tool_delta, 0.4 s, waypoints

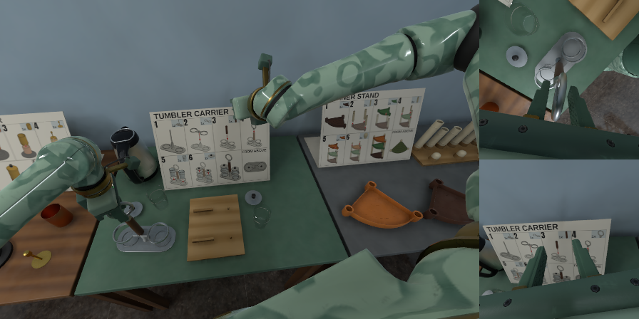R 13 321 479, -28 55 78, 94 0 33, 40. L -308 488 248, 0 100 0, 50 1 -87, 29. Base. Camera 1464, 0 75 66, 100 0 0

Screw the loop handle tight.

R500500500 L500500502500500499553 B500499500
